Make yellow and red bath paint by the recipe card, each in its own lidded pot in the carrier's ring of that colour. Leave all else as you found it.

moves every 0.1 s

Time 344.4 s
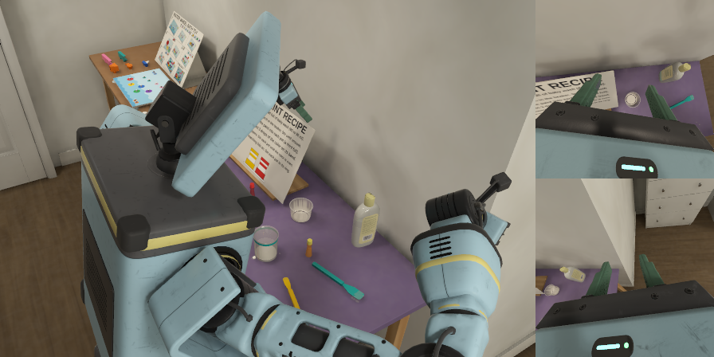C537 R613659422562557554566500425050e554637321 L535687582559579514519503402079e449693549

L534463474502496489500e552509472
L523461469502496488500e547510468
L510462465502497488500e540511466
L495465463502497489500e533511467
L486471465502497491500e526510470
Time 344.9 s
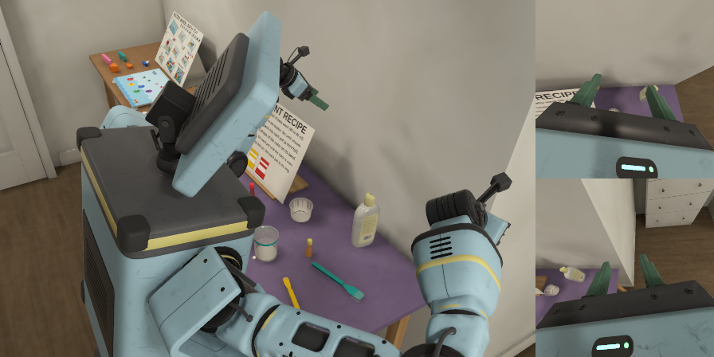C537 R614659422562557554566500425050e554637321 L543665563575563521527501404079e474699532

L484478471501497493500e520507475
L488483479501498494500e515502481
L495493490e508501490
L499499498
hold
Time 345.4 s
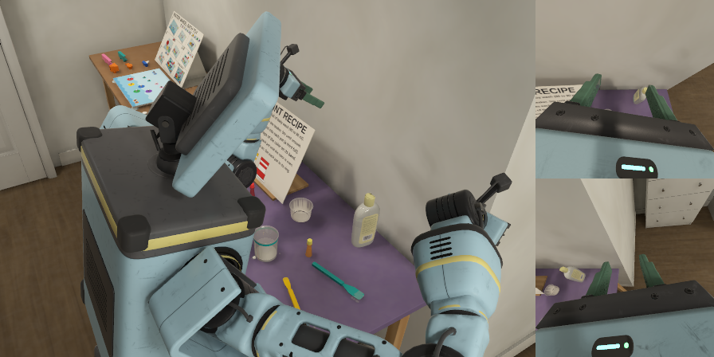C537 R613659422562557554566500425050e554637321 L539659555578557524529500404079e480701524

hold
hold
hold
hold
hold
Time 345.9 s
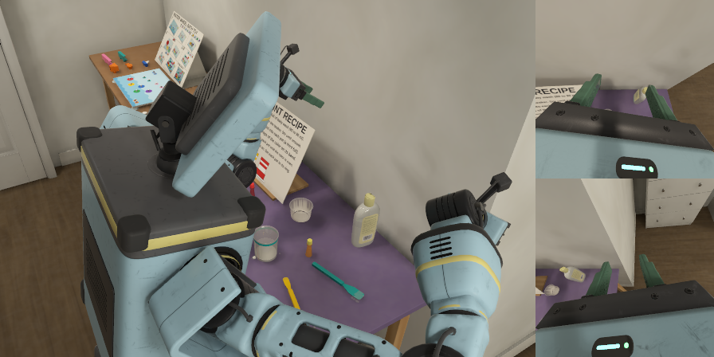C537 R613659422562557554566500425050e554637321 L539659555578557524529500404079e480701524

hold
hold
hold
hold
hold
